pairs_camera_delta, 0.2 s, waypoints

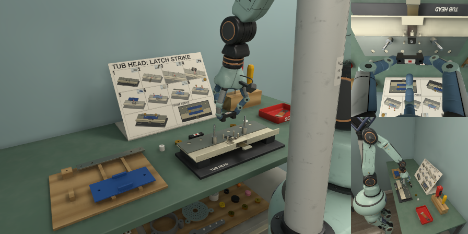R 162 -23 785, -4 86 51, -100 -4 0, 52, tips 0 -37 147, 33 21 147, -23 13 144. Base. Camera 422, -4 -92 -39

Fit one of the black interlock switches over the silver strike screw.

position x=+2 y=+26 z=-5 rotation rx=-0.5 ry=+0.0 rz=+0.0 grip=-14 thumb thumb_x=+0 thumb_y=+8 thumb_z=-2 index index_x=-8 index_y=-11 index_z=-3 middle middle_x=-1 middle_y=+0 middle_z=+0
